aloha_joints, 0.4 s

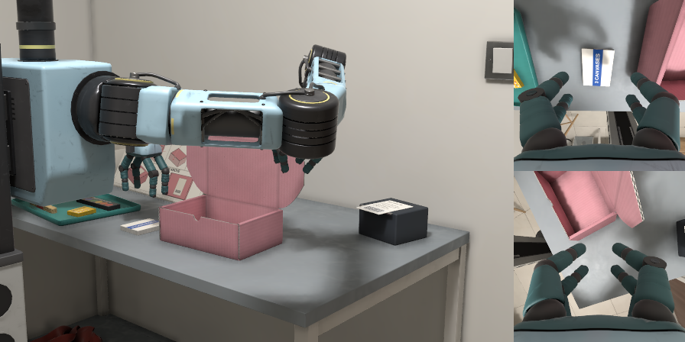R joints 82 58 -69 97 -77 88 -118, 501 -209 212, 4 39 -92, 93 -36 -11, 35, tips 19 -26 131, 19 25 131, -19 25 131, -19 -25 131. L joints 66 53 -68 114 -102 98 -31, 434 201 106, 0 0 -100, 4 -100 0, 84, tips 19 50 131, 19 -50 131, -19 -50 131, -19 50 131. Torso joints 648. Base. Camera -595 -1122 485, 72 67 -20, 68 -73 0
[1.153, 0.927, -1.182, 1.985, -1.780, 1.709, -0.539, 0.75, 0.019, 0.050, 0.131, 0.019, -0.050, 0.131, -0.019, -0.050, 0.131, -0.019, 0.050, 0.131, 1.431, 1.005, -1.209, 1.686, -1.336, 1.533, -2.056, 0.31, 0.019, -0.026, 0.131, 0.019, 0.025, 0.131, -0.019, 0.025, 0.131, -0.019, -0.025, 0.131, 0.648, 0.000, 0.000, 0.000]

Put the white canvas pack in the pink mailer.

[1.130, 0.935, -1.197, 1.980, -1.802, 1.680, -0.571, 0.75, 0.019, 0.050, 0.131, 0.019, -0.050, 0.131, -0.019, -0.049, 0.131, -0.019, 0.050, 0.131, 1.431, 1.005, -1.209, 1.687, -1.336, 1.533, -2.056, 0.31, 0.019, -0.026, 0.131, 0.019, 0.026, 0.131, -0.019, 0.025, 0.132, -0.019, -0.025, 0.132, 0.648, 0.000, 0.000, 0.000]
